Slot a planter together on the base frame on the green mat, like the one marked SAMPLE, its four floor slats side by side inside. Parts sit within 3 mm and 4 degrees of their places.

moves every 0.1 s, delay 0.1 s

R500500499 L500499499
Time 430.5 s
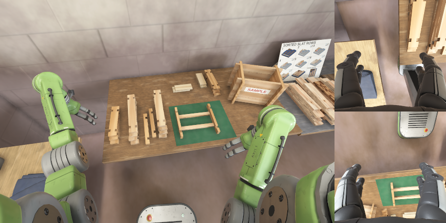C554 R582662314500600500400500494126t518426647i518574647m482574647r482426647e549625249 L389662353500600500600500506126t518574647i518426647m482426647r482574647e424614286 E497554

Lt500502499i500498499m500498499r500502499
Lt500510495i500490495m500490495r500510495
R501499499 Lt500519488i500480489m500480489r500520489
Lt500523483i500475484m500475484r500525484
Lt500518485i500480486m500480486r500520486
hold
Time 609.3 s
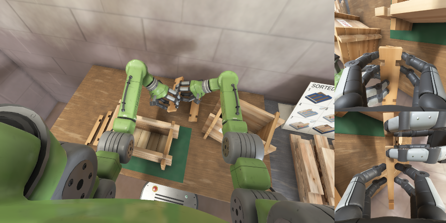C560 R513664369422559518442420514014t518486647i518517646m482515647r482485646e555615282 L505664353558581487421559518044t518530646i518470646m482470646r482530646e458623285 E513560

Rt500500499i500496500m500499500r500505500
R500499499t500500499i500496500m500500499r500505500
Rt500510496i500490496m500487495r500510496 Lt500488497i500517495m500517495r500482495
Rt500523490i500473486m500469484r500527485 L500498499t500496499i500506499m500506499r500494499
Rt500532481i500459472m500456471r500541471 Lt500501500i500499500m500499500r500501500
Rt500533479i500457469m500455467r500543468 Lt500501500i500499500m500499500r500501500
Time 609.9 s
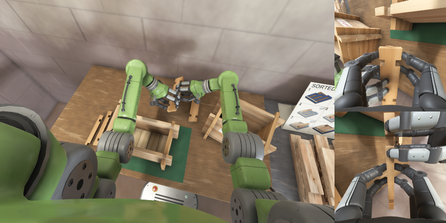C560 R513664369422559518442420514009t518489646i518514646m482513646r482488646e555615282 L505664353558581487421559518045t518530646i518469646m482469646r482530646e458623285 E513560

L499499499t500502500i500498500m500498500r500502500
Rm500456468 L497496499t500502500i500498500m500498500r500502500
L494492500t500506500i500494500m500494500r500506500
L487486502i500494500m500494500r500506500
R499499498 L479482503500499500500
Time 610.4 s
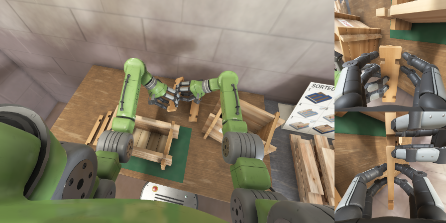C560 R513664369422559518442420514008t519490646i518514646m482513646r482489646e555615282 L502661354558581487421559518057t518536646i518464646m482464646r482536647e457621286 E513560

R493496494500500498500 L466485505500497499500t500502500
R485492489499500494500 L454492507499495498500
R472485480498500489500 L443498509499494498500
R460481472496500485500 L438501510500493498500
R452479467495500482500 L436503510500493497500e478499510
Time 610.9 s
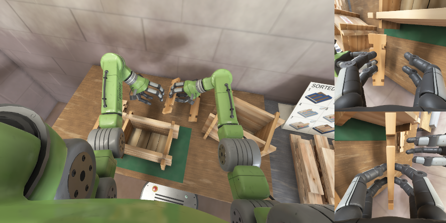C560 R503659362431570516432429517008t519490646i518514646m482513646r482489646e548614274 L478657359561579492422562510061t518538646i518462646m482462646r482538646e449618287 E513560

R450479466495500481500 L436504510500492497500
R450483466495500481500 L436504511500492498500
R450489466495500482500 L437504511500492498500
R449493465495500481500 L437504511500492498500
R448495464495500481500 L437504510500492498500
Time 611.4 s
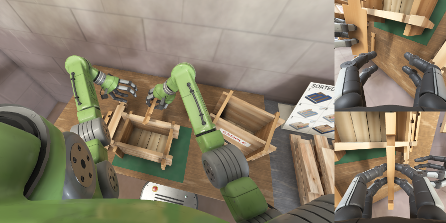C560 R478653345459591510412458522008t519490646i518514646m482513646r482489646e535608269 L445659365567574501426567499061t518538646i518462646m482462646r482538646e435615294 E513560

R448495464496500481500 L437503510500492498500
R448496464496500482500 L437503510501492498500
R449496464495500482500 L438503510501492499500
R451497465495500483500t500531481i500457469 L443502509501493499500
R461499472496500486500 L456501507501494499500
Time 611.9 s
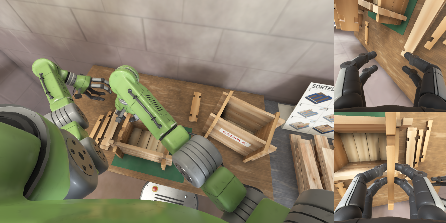C560 R455652328488599503404488524008t519490646i518514646m482513646r482489646e518599270 L416661370570571509430570490061t518538646i518462646m482462646r482538646e421610302 E513560

R474502480498500490500 L472500504500496500500
R488505489 L488500502
R498507495500500499500 L499498500
R503506498 L503498499501499501500
R502503498
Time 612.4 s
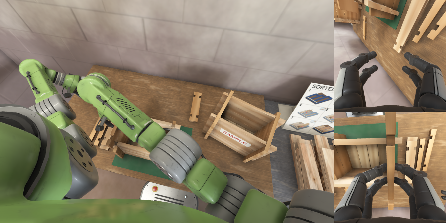C560 R445655321501600500403501525008t519490646i518514646m482513646r482489646e505592271 L406662372570570512431571488061t518538646i518462646m482462646r482538646e411604306 E513560

R501501499
hold
L500499498
hold
hold
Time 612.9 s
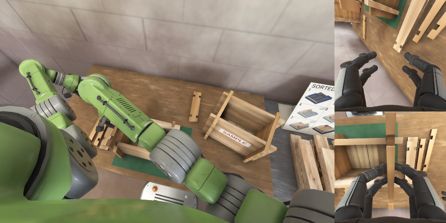C560 R445655321500600500403500525008t519490646i518514646m482513646r482489646e505593271 L405662372570570513431571487061t518538646i518462646m482462646r482538646e412605306 E513560

Re497514503
R501499498
hold
hold
hold
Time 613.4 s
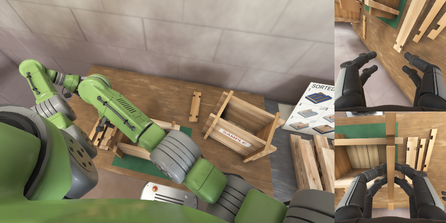C560 R445655321500600500403500525008t519490646i518514646m482513646r482489646e505594271 L405662372570570513431571488061t518538646i518462646m482462646r482538646e411605306 E513560

hold
hold
R502499498e499511502 L503498498e499498501
Re499511501
R502499498i500456468m500456469r500542468 L502498497
hold
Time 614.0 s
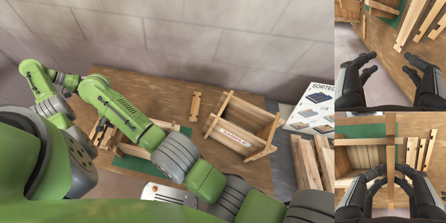C560 R445655321500600500403500525008t519490646i518514646m482513646r482489646e505596271 L406661372570570513431571487061t518538646i518462646m482462646r482538646e412604305 E513560

hold
hold
R502501498500499500500
R502504498500498500500
R501506498
R501507498
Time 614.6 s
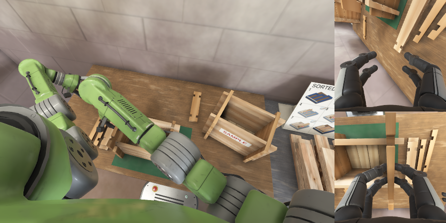C560 R446656321500600500403500523008t519490646i518514646m482513646r482489646e505597271 L406661372570570513431571488061t518538646i518462646m482462646r482538646e412604305 E513560

R501507498
R501508498
R501506499
R501505499
R502505499
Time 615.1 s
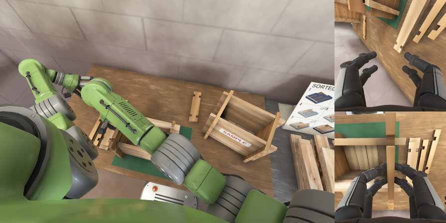C560 R445660321501600500403501523008t519490646i518514646m482513646r482489646e505599271 L406661372570570513431571488061t518538646i518462646m482462646r482538646e412604305 E513560

R501505498
R501507498t499530482i500456467
R501508498
R501505499
hold
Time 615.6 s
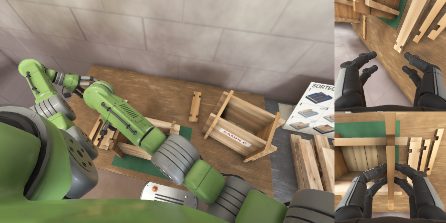C560 R445663321500600500403500523008t518490646i518513646m482513646r482489646e505600271 L406661372570570513431571488061t518538646i518462646m482462646r482538646e412604305 E513560

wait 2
Rt500516493i500475487m500475488r500524487
Rt501500500i500499500m500499500r500501500 L501498498
R501498498t500499500i500501500m500501500r500499500
Rt500499500i500501500m500501500r500499500 L502499498
R501495498t499499499i500501499m500501499r500499499 L510500498500501502500
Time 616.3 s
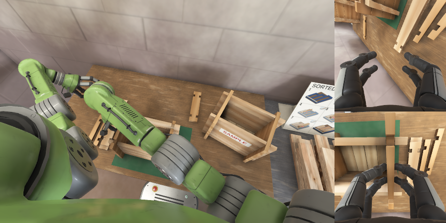C560 R445664321500600500403500523013t518487647i518516646m482515647r482486647e505600271 L406661372570570513431571488061t518538646i518462646m482462646r482538646e412604305 E513560

R502490499t500498499i500502499m500502499r500498499 L521502497499502504500
R504481499t500490500i500509500m500508500r500491500 L537505495499503506500
R509475500t500488500i500511500m500510500r500489500 L551507493499504508500
R523476502500500502500t500491501i500508501m500508501 L559508492499506509500
R539481506501500503500i500503500m500504500r500495500 L561508493499506509500
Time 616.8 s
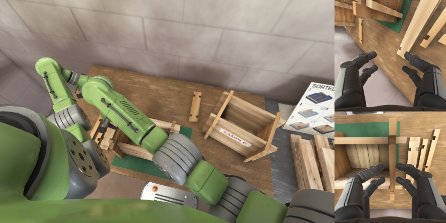C560 R449655322499600500403499523033t518476646i518525646m482524646r482477646e509598270 L425664370561579508422562491061t518538646i518462646m482462646r482538646e428613299 E513560

R554487509501500504500 L562509493499506509500
R562491511501500504500i500499500 L562509493499506510500
R565493511500500504500 L561509493499506509500
R565493512500500504500 L561509493500506509500
R565493512501500504500 L560509493500506509500
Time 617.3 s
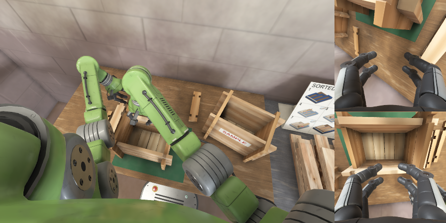C560 R478649328491600502403490523034t518475647i518525646m482525646r482475646e528603265 L455670367547588501412547499061t518538646i518462646m482462646r482538646e445620292 E513560

R565493512501500503500 L560509493500506510500
R566493512501499503500 L561509493501506510500
R566493512501499504500 L562510492501505510500
R567493511501500504500 L561510492501505509500
R566493511501500504500 L561509493501506509500
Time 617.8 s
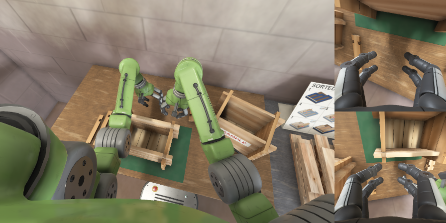C560 R508646334483599504404483522034t518475647i518525646m482525646r482475646e540604261 L483675364531595497405531507061t518538646i518462646m482462646r482538646e456622289 E513560

R565493512501500504500 L561509493501506509500
R564493512501500504500 L561509493502506510500
R564493512501500504500 L560509493502505510500
R564493511501500504500 L560509492502505509500
R565492511501500504500 L560509492503506509500
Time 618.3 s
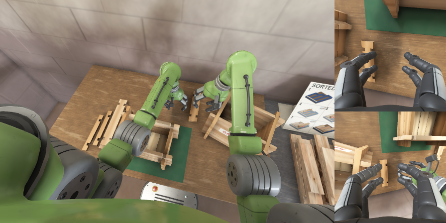C560 R545642341474596506406473521034t518475647i518525646m482525646r482475646e553602263 L517681361511599497402512519061t518538646i518462646m482462646r482538646e474620294 E513560

R564492511501500504500 L557510493503506508500
R562492511501500503500 L546511494502504507500
R558493510501500503500 L532512495502503505500
R543494508501500502500 L515511497
R527496504501500501500 L503508499
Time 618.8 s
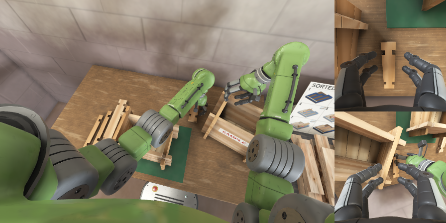C560 R574639347467594507408466520034t518475647i518525646m482525646r482475646e565596273 L537687358499600500403499526061t518538646i518462646m482462646r482538646e488615298 E513560

R510497501 L498504499
R501498499
hold
hold
hold
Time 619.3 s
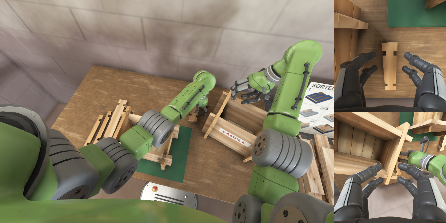C560 R578638348467594507408466520034t518475647i518525646m482525646r482475646e568596274 L538688358500600500403500526061t518538646i518462646m482462646r482538646e489615299 E513560

hold
R499499500
L497499499
L496499499
hold
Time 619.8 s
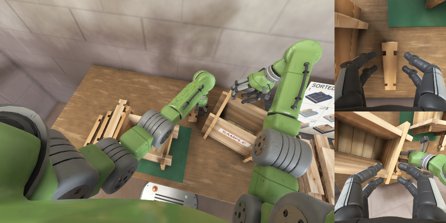C560 R578638348467594507408466520034t518475647i518525646m482525646r482475646e568595274 L537688358500600500403500526061t518538646i518462646m482462646r482538646e488615298 E513560

L498500500
hold
hold
L500504499500499500500
L500510499500498500500
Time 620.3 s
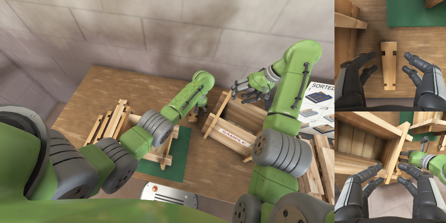C560 R578638348467594507408466520034t518475647i518525646m482525646r482475646e568595274 L537689359500600500403500525061t518538646i518462646m482462646r482538646e488615299 E513560

L500520498500498500500
L501526499500498500500
L501527499
L500522499
L499514499
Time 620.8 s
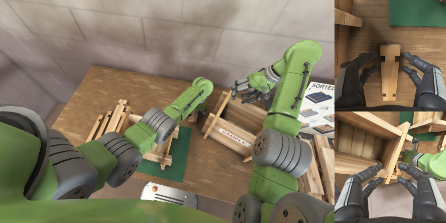C560 R578639348467594507408466520034t518475647i518525646m482525646r482475646e568595274 L538702358500600499403500523061t518538646i518462646m482462646r482538646e491616301 E513560

L499506499
L498502499
hold
hold
L499499499
Rt500498499i500502500m500502500r500498500 Lt500497500i500503500m500503500r500497500
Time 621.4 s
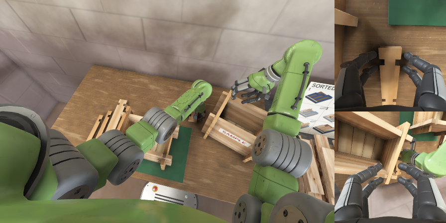C560 R578638348467594507408466520034t518475647i518525646m482525646r482475646e568595274 L538704358500600500403500523061t518538646i518462646m482462646r482538646e491616302 E513560

L499500499t500495500i500505500m500505500r500495500
R499498498t500498500
Lt500495500i500505500m500505500r500495500
Lt500496500i500505500m500505500r500495500
Lt500496500i500505500m500505500r500495500
Lt500496500i500505500m500505500r500495500
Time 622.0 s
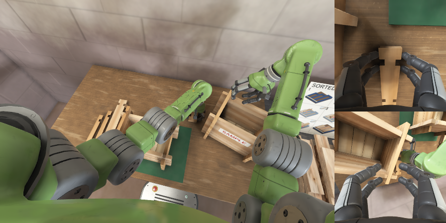C560 R578638348467594507408466520038t518473647i518527646m482527647r482473646e568595274 L538704359500600500403500523049t518532646i518467646m482467646r482532647e491616302 E513560

Li500505499m500505499r500495499
Lt500491498i500514497m500514497r500486497
Lt500485495i500523493m500523493r500477493
Lt500484495i500524493m500524493r500476493
L499497499
R497499500 L499493499
R490501502501500503500 L498486499
R481504506502500507500 L496479498500500498500
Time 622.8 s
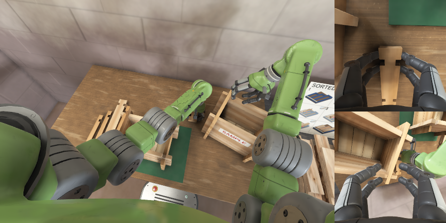C560 R577638348466594507408466520038t518473647i518527646m482527647r482473646e567595274 L538702359500600500403500523044t518529646i518470646m482470646r482530646e491616301 E513560

R467508511503500513500 L491470497499499494500
R454510516504500517500 L484463495497499490500
R446512518505501520500 L475457493496500484500
R444513519505501521500 L469454491495500480500
R444513520505500522500 L467453491495500478500
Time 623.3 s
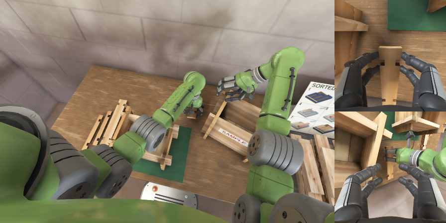C560 R560643355446583512419444518038t518473647i518527646m482527646r482473646e565600275 L532687357514599497403514522044t518529646i518470646m482470646r482530646e480619294 E513560

R446512520506500521500 L468453491494500478500
R453513517505501517500 L469455492494500479500
R461513512504501512500 L471457492494501480500
R475510507503501507500 L478467493496501485500
R486506503 L485478495497500489500
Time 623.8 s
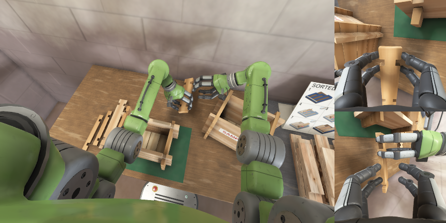C560 R534649364423561516440421514038t518473647i518527646m482527646r482473646e562607279 L518663352549586490416550519044t518529646i518470646m482470646r482530646e463619285 E513560

R494503500 L493489497
L497496499
hold
hold
L500499499
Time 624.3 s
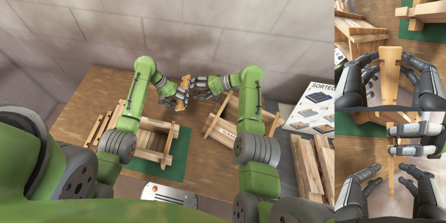C560 R530651365421559518442419513038t518473647i518527646m482527646r482473646e561609279 L514657351557581488421559518044t518529646i518470646m482470646r482530646e460618285 E513560

hold
R499498499 L500499498
R498498499
hold
L500499499
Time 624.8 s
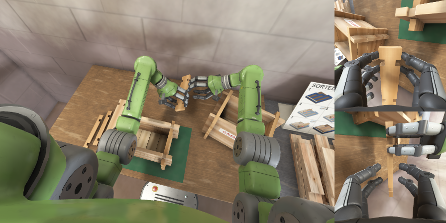C560 R530651365421559518442419513038t518473647i518527646m482527646r482473646e561609279 L514657351557581487421559518044t518529646i518470646m482470646r482530646e461618284 E513560

R500500499
hold
R500497499 L500497499
R500490499e501492502 L500490499e500494502
R500484499e501486502 L500484499e500488503
R499482499e501483502 L500482499e500484503
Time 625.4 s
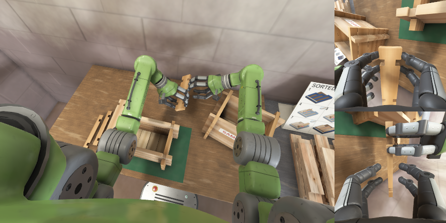C560 R530650365421559518442419513038t518473647i518527646m482527646r482473646e561609279 L514656351557581487421559517044t518529646i518470646m482470646r482530646e461618284 E513560

R499487498e500486502 L499487498e500486501
Le500492501
hold
hold
hold
